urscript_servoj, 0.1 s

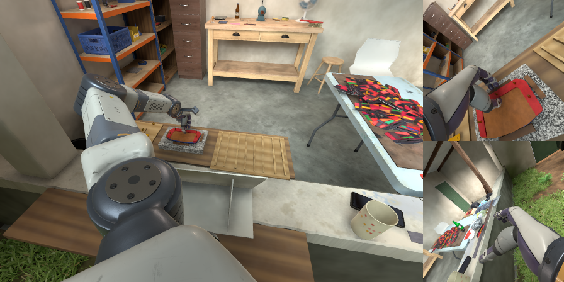R joints -8 33 24 139 -141 58 -92, 495 -314 312, 69 66 -30, 69 -72 -1, 96, tips 15 -12 123, 21 106 124, 4 106 125, -13 107 122, -28 104 102. L joints 87 97 -123 65 90 -23 27, 328 813 59, 1 -1 -100, -64 -77 0, 26, tips 16 -24 124, 24 -66 126, 6 -65 126, -10 -43 56, -22 -42 50. Torso joints 666. Base. Head 62 41. Camera 89 74 648, 35 67 -66, 89 -46 0
servoj([-0.1466, 0.5758, 0.4196, 2.4223, -2.4673, 1.0045, -1.6132]) # right
rq_move(0) # right
set_thumb([0.015, -0.012, 0.123]) # right
set_index([0.021, 0.106, 0.124]) # right
set_middle([0.004, 0.106, 0.125]) # right
set_ring([-0.013, 0.107, 0.122]) # right
set_little([-0.028, 0.104, 0.102]) # right
servoj([1.5111, 1.6994, -2.1460, 1.1382, 1.5632, -0.3928, 0.4780]) # left
rq_move(185) # left
set_thumb([0.016, -0.024, 0.124]) # left
set_index([0.024, -0.066, 0.126]) # left
set_middle([0.006, -0.065, 0.126]) # left
set_ring([-0.010, -0.043, 0.056]) # left
set_little([-0.022, -0.042, 0.050]) # left
set_torso([0.666])
set_base([0.000, 0.000, 0.0000])
set_head([1.0904, 0.7219])

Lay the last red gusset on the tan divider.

servoj([-0.1433, 0.5757, 0.4160, 2.4235, -2.4713, 1.0077, -1.6110]) # right
servoj([1.5103, 1.6849, -2.1619, 1.1173, 1.5978, -0.3802, 0.4541]) # left
rq_move(181) # left
set_thumb([0.016, -0.023, 0.125]) # left
set_index([0.024, -0.065, 0.126]) # left
set_little([-0.021, -0.041, 0.051]) # left
set_base([0.000, 0.000, 0.0001])
